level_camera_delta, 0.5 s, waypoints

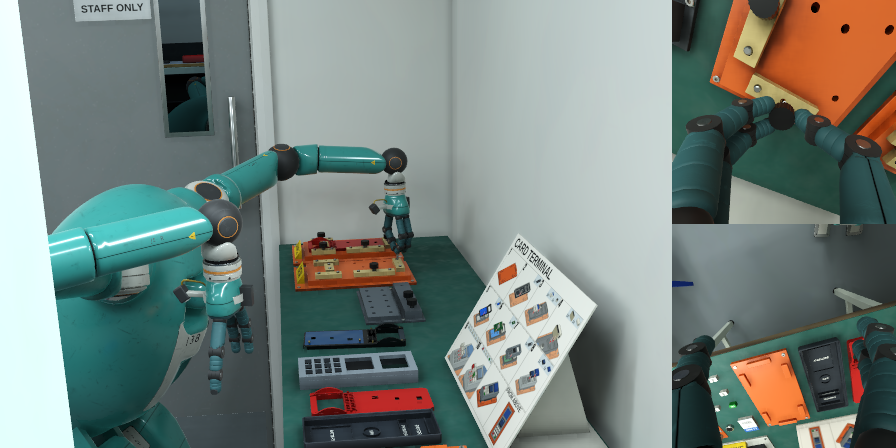R -190 549 1246, 0 100 1, 17 -1 99, 126, tips 0 -75 146, 12 74 147, -12 74 147. L 144 640 2192, 2 100 -3, -50 4 87, 15, tips 0 17 145, 12 -16 146, -12 -15 146. Base. Camera 720, -1 25 97, 100 4 0

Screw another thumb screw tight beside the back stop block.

R500500500 L501509500498500499485t500492497i500505498m500506498 B500500500
